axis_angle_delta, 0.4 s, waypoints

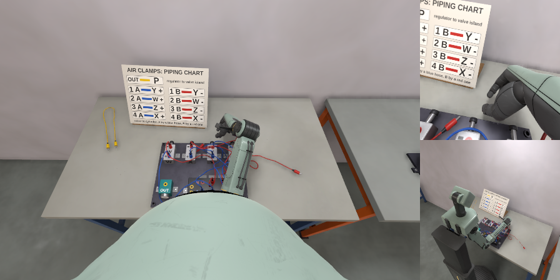R 653 -41 63, 7 44 -90, 98 -18 0, 9, tips 19 37 149, 21 76 150, 8 52 89, -13 48 80. Base. Head 0 56. Camera 101 0 811, 56 0 -83, 0 -100 0

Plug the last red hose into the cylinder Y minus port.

position: -0.9 -0.1 3.9; rotation: -0.56 -0.70 -0.44 0.1; gripper: 0.8; thumb: 0.0 0.0 0.0; index: -0.1 0.0 0.0; middle: 0.0 0.0 0.0; ring: 0.0 0.0 0.0
base: 0.0 0.0 0.0
